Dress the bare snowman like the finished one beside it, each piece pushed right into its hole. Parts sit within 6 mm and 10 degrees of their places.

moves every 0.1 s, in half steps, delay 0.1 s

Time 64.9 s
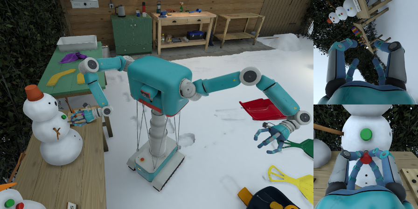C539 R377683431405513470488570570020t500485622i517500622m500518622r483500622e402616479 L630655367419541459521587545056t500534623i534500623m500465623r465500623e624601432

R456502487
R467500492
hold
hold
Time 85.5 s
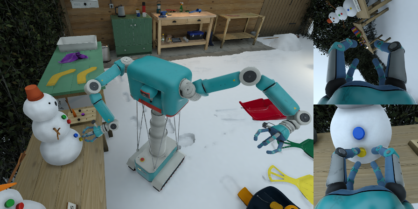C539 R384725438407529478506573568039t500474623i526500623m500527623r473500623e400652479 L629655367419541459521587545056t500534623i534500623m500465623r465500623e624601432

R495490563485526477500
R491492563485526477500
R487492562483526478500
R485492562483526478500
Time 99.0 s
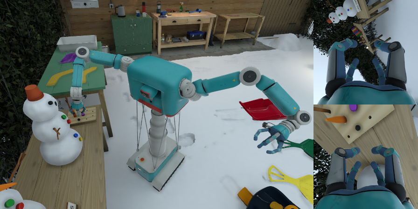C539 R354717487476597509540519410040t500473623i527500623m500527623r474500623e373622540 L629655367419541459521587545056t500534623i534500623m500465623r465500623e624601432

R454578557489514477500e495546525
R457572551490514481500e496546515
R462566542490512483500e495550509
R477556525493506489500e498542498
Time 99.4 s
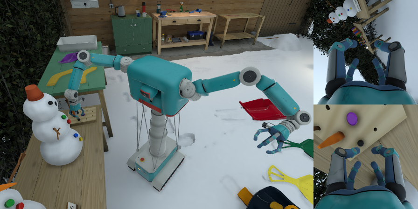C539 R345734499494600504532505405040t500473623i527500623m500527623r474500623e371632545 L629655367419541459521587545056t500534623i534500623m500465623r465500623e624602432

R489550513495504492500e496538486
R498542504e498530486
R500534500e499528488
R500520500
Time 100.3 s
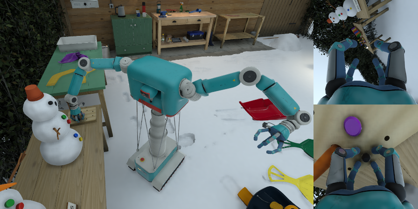C539 R342748502500600500529500404040t500473623i527500623m500527623r474500623e371642543 L629655367419541459521587545056t500534623i534500623m500465623r465500623e624601432

Rt500512500i488500500m500489500
Rt500511500i488500500m500488500r512500500
Rt500505500i494500500m500495500r506500500
Rt500501499i498500499m500499499r502500499
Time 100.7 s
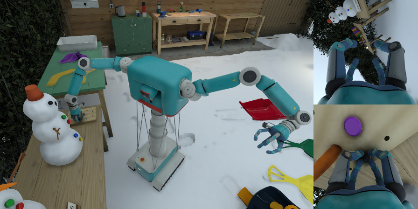C539 R342748502500600500528500404018t500485624i516500624m500517624r484500624e371642543 L629655367419541459521587545056t500534623i534500623m500465623r465500623e624601432

Rt500513492i481500489m500482490r519500489
Rt500523484i468500476m500469478r532500476
R502494500t500529478i461500465m500462468r539500465
R502476500t500529478i461500464m500462467r539500464
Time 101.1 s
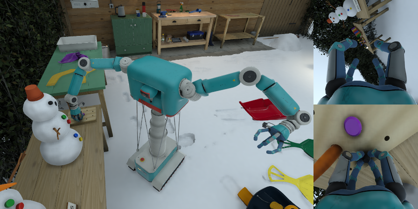C539 R342748502500600500529500404015t500487623i515500623m500515622r486500623e371642543 L629655367419541459521587545056t500534623i534500623m500465623r465500623e624601432

R500454500t500529477m500462466
R502438498498500504500r539500464
R508428495497498506500i462500465r539500463
R519418486493498513500
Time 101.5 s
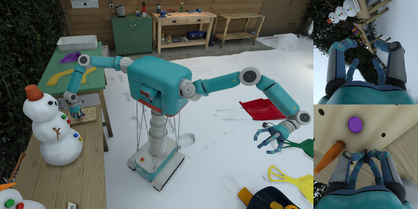C539 R342738502498600499529499404014t500487622i514500622m500515622r486500623e372634548 L629655367419541459521587545056t500534623i534500623m500465623r465500623e624601432

R525406473490498517500e514436535
R530402464488498519500e516444534
R532402458486498518500e516458532
R531404456484498518500e515468530
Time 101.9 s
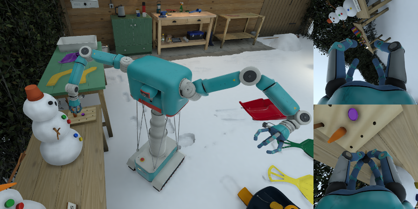C539 R347719496486599491530496405014t500487622i514500622m500515622r486500623e375623556 L629655367419541459521587545056t500534623i534500623m500465623r465500623e624601432

R529402455482498520500e515472528
R529404455482498520500e515474525
R527406455482498518500
R527406453480498518500
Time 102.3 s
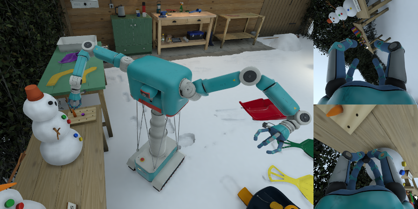C539 R353701487473594480532489406014t500487622i514500622m500515622r486500623e377618561 L629655367419541459521587545056t500534623i534500623m500465623r465500623e624601432

R527406453480500518500
R527406451480500520500
R525408449478498521500
R525408449478498519500
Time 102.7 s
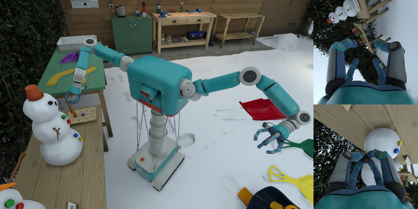C539 R359678474459584464536479409014t500487622i514500622m500515622r486500623e379613563 L629655367419541459521587545056t500534623i534500623m500465623r465500623e624601432

R525408449478500519500
R524408447480500518500e501474476
R524408447480500518500e501472470
R524408445480500516500e500474466
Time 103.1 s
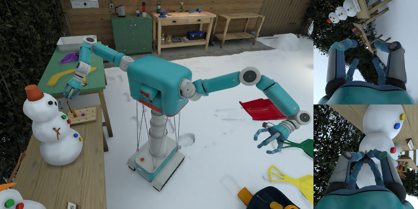C539 R364658463448571452540470413014t500487622i514500622m500515622r486500623e380608558 L629655367419541459521587545056t500534623i534500623m500465623r465500623e624601432

R522412445480500516500e500476462
R518414444481500514500t500528479i462500466m499462466r540500462e502476460
R516420444483500514500e503476457
R507440455485500512500
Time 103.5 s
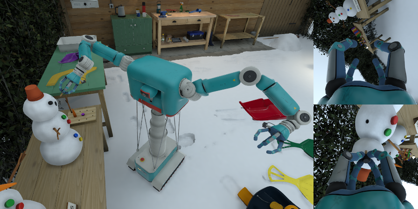C539 R368639450441557443544463418014t500487622i514500622m500515622r486500623e380603549 L629655367419541459521587545056t500534623i534500623m500465623r465500623e624602432

R502462468489500509500
R500482482494500505500
R499492494
hold
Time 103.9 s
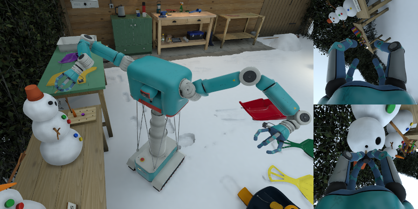C539 R368632444438550439546460421014t500487622i514500622m500515622r486500623e380602545 L629655367419541459521587545056t500534623i534500623m500465623r465500623e624602432

hold
R493506495
R486514485
R484516482
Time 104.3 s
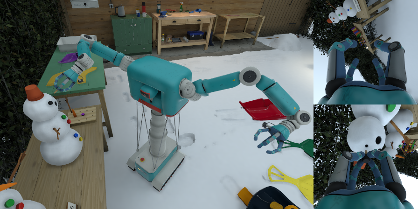C539 R368633443438550439546460421014t500487622i514500622m500515622r486500623e380602545 L629655367419541459521587545056t500534623i534500623m500465623r465500623e624602432

R486512485
R489508489
R491504491
R493502495
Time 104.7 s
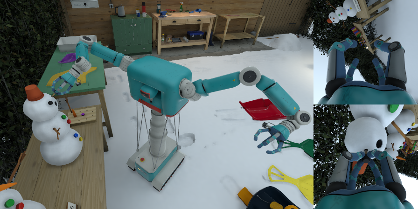C539 R364636440438550439546460420014t500487622i514500622m500515622r486500623e379604542 L629655367419541459521587545056t500534623i534500623m500465623r465500623e624602432

hold
hold
hold
R493502493
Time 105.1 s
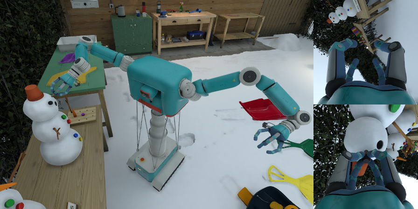C539 R364637439438550439546460420014t500487622i514500622m500515622r486500623e379604541 L629655367419541459521587545056t500534623i534500623m500465623r465500623e624602432

R484510484i462500467m499462466r540500461
R480512480m499462466
R482510482m499462466
R489504489m499462466
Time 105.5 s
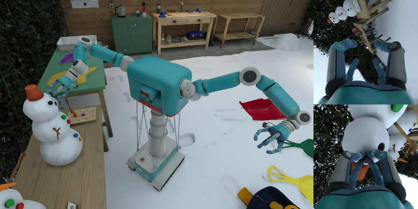C539 R360639436438550440546460420014t500487622i514500622m500515622r486500622e378605538 L629655367419541459521587545056t500534623i534500623m500465623r465500623e624602432

R493500493t500528477i461500464r539500464
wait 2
R498498498t500516490i477500485m500477486r523500485
R500498500t500500501i499500500m500499500r501500500
R500496502t500499500i501500500m500501500r499500500
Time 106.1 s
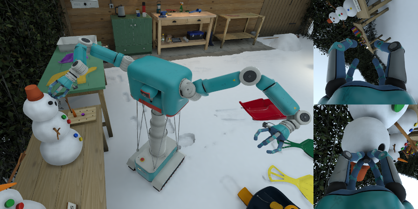C539 R361639436438550439546460420014t500487622i514500622m500515622r486500622e378605538 L629655367419541459521587545056t500534623i534500623m500465623r465500623e624602432

Rt500498500i502500500m500502500r498500500
Rt500497499i502500499m500503499r497500499
Rt500492500i507500500m500508500r492500500
Rt500483500i518500500m500517500r483500500
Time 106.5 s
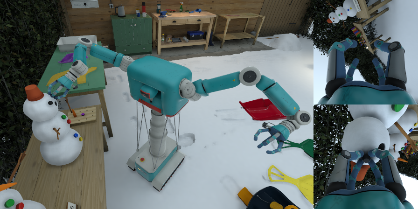C539 R360639436438550439546460421022t500483622i518500623m500519622r483500622e378605539 L629655367419541459521587545056t500534623i534500623m500465623r465500623e624602432

R502496504t500484501m500515501r484500501
R514488515t500486500
R525480529500502498500t500495500i505500500
R527482547501504492500
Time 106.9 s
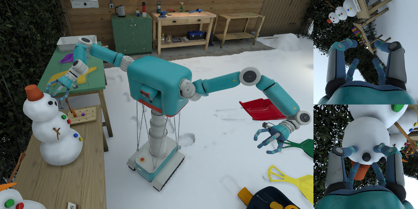C539 R361638437438550439546460420053t500466623i533500623m500533623r468500623e378605540 L629655366419541459521587545056t500534623i534500623m500465623r465500623e624602432

R517494563504508485500e509488549
R496516577506512479500
R479536585507514475500
R467548584509516473500
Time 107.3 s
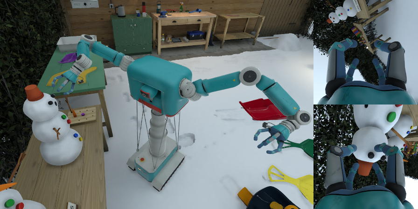C539 R364639453441559445535457416056t500465623i535500623m500534623r466500623e380605554 L629655367419541459521587545056t500534623i534500623m500465623r465500623e624601432

R460552579511516473500
R456554577511518473500
R456554575511518471500
R454554574511518471500
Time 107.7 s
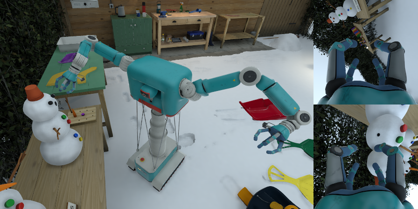C539 R356652470448574457515459410056t500465623i535500623m500534623r466500623e382610566 L629655367419541459521587545056t500534623i534500623m500465623r465500623e624601432

R452556572511518473500
R450558572511520473500
R450558572511520473500
R449558570513520472500
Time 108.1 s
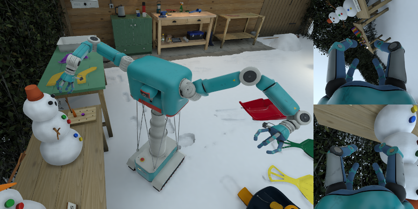C539 R346665486461587470494465407056t500465623i535500623m500534623r466500623e384614572 L629655367419541459521587545056t500534623i534500623m500465623r465500623e624601432

R449558570513518472500
R449558568511518475500
R449558568510518477500
R449560568511518477500
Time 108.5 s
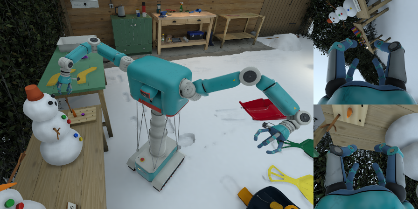C539 R335678501476595482475476406056t500465623i535500623m500534623r466500623e383616572 L629655367419541459521587545056t500534623i534500623m500465623r465500623e624601432

R449562568511518477500e485508475
R449564566510516479500e485510473
R449560564508514483500e480516468
R453562564508514483500
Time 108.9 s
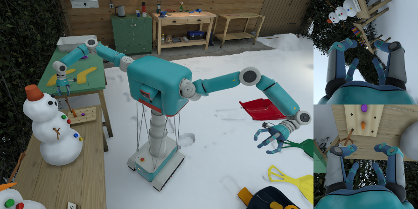C539 R324692516491599492460489409056t500465623i535500623m500534623r466500623e379619567 L629655367419541459521587545056t500534623i534500623m500465623r465500623e624601432

R458560557506512485500
R468550542505510489500
R481538526505506491500
R491520513504504496500
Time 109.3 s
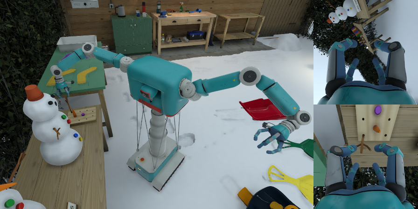C539 R317703526499600496453496412056t500465623i535500623m500534623r466500623e376623561 L629655367419541459521587545056t500534623i534500623m500465623r465500623e624601432

hold
hold
hold
hold
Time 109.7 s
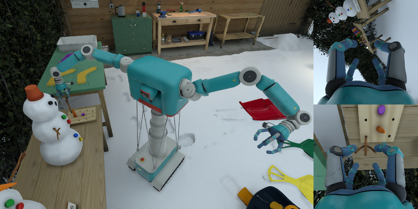C539 R316706528501600498451499413056t500465623i535500623m500534623r466500623e375625559 L629655367419541459521587545056t500534623i534500623m500465623r465500623e624601432

R500518500t500504500i496500500m500496500r505500500
R500538500498498498500i495500500m500495500
R502552500t500504500m500495500r506500500
R502554498500498498500t500504500i496500500m500495500r506500500
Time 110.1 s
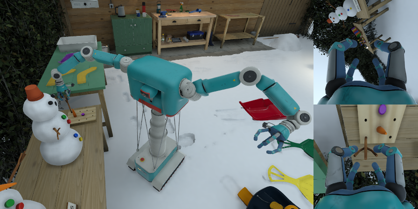C539 R316713527502600497452498412048t500469623i531500623m500530623r470500623e374629557 L629655367419541459521587545056t500534623i534500623m500465623r465500623e624601432

R502556498t500504500i496500500m500495500r506500500
R502554498t500504500i496500500m500495500r506500500e492530479
R502550500t500504500i496500500m500495500r506500500e494524479
R502540500t500504500i496500500m500495500r506500500
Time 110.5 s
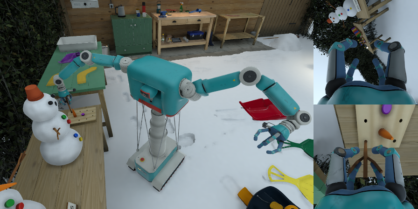C539 R316724527503600497452499412039t500473623i527500623m500526623r476500623e372634554 L629655367419541459521587545056t500534623i534500623m500465623r465500623e624601432

R502522502t500504500i496500500m500495500r506500500
Rt500504500i496500500m500495500r506500499
Rt500504500i496500500m500495500r506500499
Rt500504500i495500500m500495500r506500500
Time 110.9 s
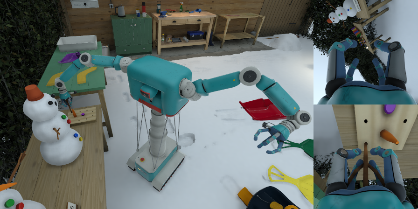C539 R316728527503600497452499412027t500478623i522500623m500519623r484500623e372637552 L629655367419541459521587545056t500534623i534500623m500465623r465500623e624601432

Rt500504500i495500500m500495500
R500498500t500504500i495500500m500495500r505500500
Rt500504500i495500500m500494500r506500500
Rt500504500i495500500m500494500r506500500
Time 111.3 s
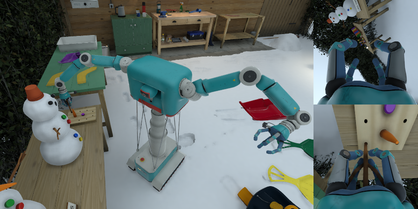C539 R316728527503600497452499412018t500483623i517500623m500515623r488500623e372637552 L629655367419541459521587545056t500534623i534500623m500465623r465500623e624601432

Rt500504500i495500500m500494500r506500500
Rt500504500i495500500m500494499r506500499
Rt500504500i500500499r501500499
Rt500504500i500500499m500499499r501500499
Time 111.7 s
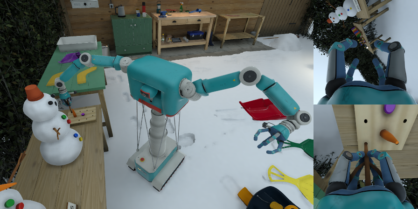C539 R316728527503600497452499412007t500488623i514500624m500509624r493500624e372637552 L629655367419541459521587545056t500534623i534500623m500465623r465500623e624601432

Rt500505500
Rt500510494i481500490m500482489r519500489
Rt500520485i466500476m500466473r533500473
R500486500t500527475i459500461m500459457r540500457
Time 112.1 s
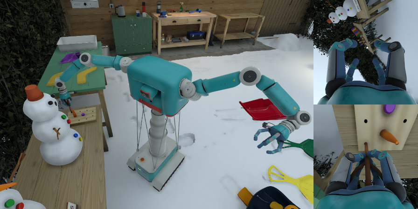C539 R316728527503600497452499412004t500491623i513500623m500508623r495500623e372637552 L629655367419541459521587545056t500534623i534500623m500465623r465500623e624601432

R500466502t500526477m500461459r538500459
R498446502498502500500t500523480m500463461r535500462
R498436502494502503500t500523481
R503426494489502505500t500524480r536500460
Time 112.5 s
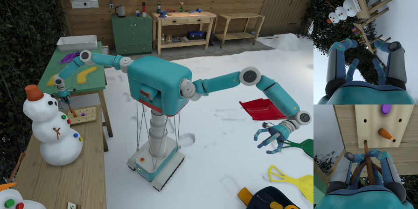C539 R316718527502600495452497413000t500494620i515500623m500506622r497500622e373631556 L629655367419541459521587545056t500534623i534500623m500465623r465500623e624601432

R512418481479502510500
R523412469469502513500
R536412460465502514500
R545416451465502512500
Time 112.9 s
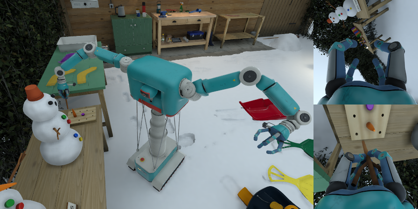C539 R320701521493597475451475416000t500494620i515500623m500506622r497500622e380622570 L629655367419541459521587545056t500534623i534500623m500465623r465500623e624601432

R548422446465502510500
R550430446465500510500
R552434446463498510500
R553440448463498508500
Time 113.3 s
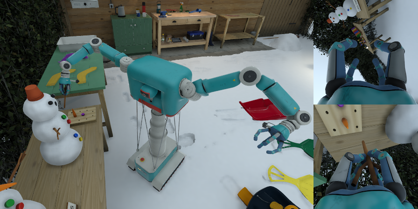C539 R331686508485586451454450426000t500494620i515500623m500506622r497500622e388618582 L629655367419541459521587545056t500534623i534500623m500465623r465500623e624601432

R553444448465498508500
R551448448465498508500
R551450448463498508500e523504528
R553452448462498506500e519508522
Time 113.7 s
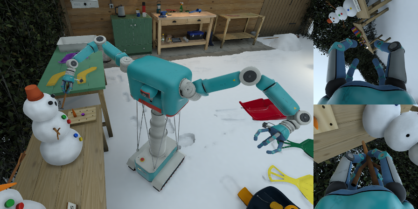C539 R340675498482571432458432440000t500494620i515500623m500506622r497500622e393617587 L629655367419541459521587545056t500534623i534500623m500465623r465500623e624601432

R552454446464496506500
R552458442464496506500
R551458438464498506500
R544466445470498505500
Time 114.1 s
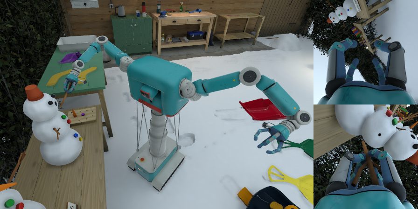C539 R353664483480547414463415462000t500494620i515500623m500506622r497500622e395618590 L629655367419541459521587545056t500534623i534500623m500465623r465500623e624601432

R531482456478498504500
R517492472486500504500
R507494487494500501500
R502496498
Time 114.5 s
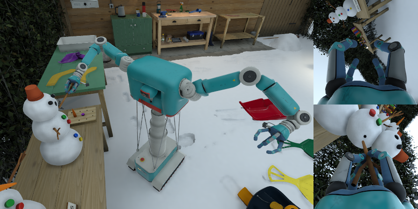C539 R357662477479537409465411472000t500494620i515500623m500506622r497500622e393619589 L629655367419541459521587545056t500534623i534500623m500465623r465500623e624601432

hold
hold
R496498500500496500500
R494498499500490502500
